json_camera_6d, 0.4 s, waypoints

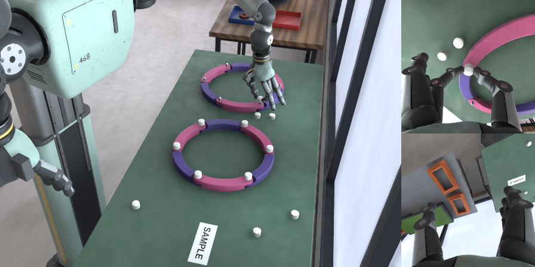R -269 118 642, -1 78 63, 52 -53 67, 126, tips 0 -75 145, 23 74 147, 0 74 147, -23 74 147. L 219 -136 1575, 7 79 61, -68 -41 61, 15, tips 0 18 145, 23 -80 145, 0 -15 147, -23 -86 142. Base. Camera 934, 1 -78 -62
{"right": {"position": [-0.269, 0.118, 0.642], "rotation": [-0.852, -0.332, 0.405, 0.524, -0.530, 0.667], "gripper": 0.126, "thumb": [0.000, -0.075, 0.145], "index": [0.023, 0.074, 0.147], "middle": [0.000, 0.074, 0.147], "ring": [-0.023, 0.074, 0.147]}, "left": {"position": [0.219, -0.136, 1.575], "rotation": [-0.727, 0.456, -0.513, -0.683, -0.406, 0.607], "gripper": 0.015, "thumb": [0.000, 0.018, 0.145], "index": [0.023, -0.080, 0.145], "middle": [0.000, -0.015, 0.147], "ring": [-0.023, -0.086, 0.142]}, "base": [0.000, 0.000, 0.000]}

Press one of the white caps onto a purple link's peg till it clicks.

{"right": {"position": [-0.269, 0.118, 0.642], "rotation": [-0.852, -0.332, 0.405, 0.524, -0.530, 0.667], "gripper": 0.126, "thumb": [0.000, -0.075, 0.145], "index": [0.023, 0.074, 0.147], "middle": [0.000, 0.074, 0.147], "ring": [-0.023, 0.074, 0.147]}, "left": {"position": [0.219, -0.131, 1.579], "rotation": [-0.728, 0.454, -0.514, -0.683, -0.406, 0.608], "gripper": 0.000, "thumb": [0.000, 0.007, 0.141], "index": [0.023, -0.080, 0.145], "middle": [0.000, 0.003, 0.139], "ring": [-0.023, -0.089, 0.140]}, "base": [0.000, 0.000, 0.000]}
